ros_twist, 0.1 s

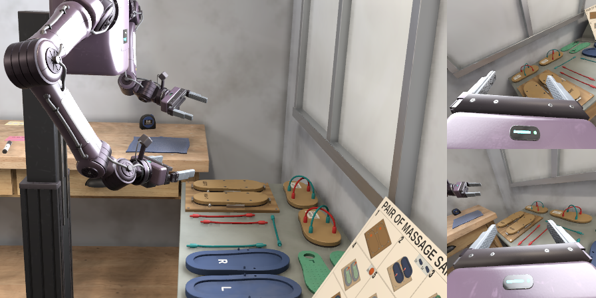R 295 -180 216, 62 77 -12, 76 -64 -12, 110. L 355 305 288, 90 -37 -21, -43 -82 -37, 110. Base. Camera 353 -1603 657, 5 96 -26, 100 -4 4

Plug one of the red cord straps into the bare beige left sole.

right_twist: {linear: {x: -0.007, y: 0.000, z: 0.002}, angular: {x: 0.00, y: 0.00, z: 0.00}}
right_gripper: {position: 0.110}
left_twist: {linear: {x: -0.007, y: 0.000, z: 0.002}, angular: {x: 0.00, y: 0.00, z: 0.00}}
left_gripper: {position: 0.110}
cmd_vel: {linear: {x: 0.079, y: 0.041}, angular: {z: 0.11}}
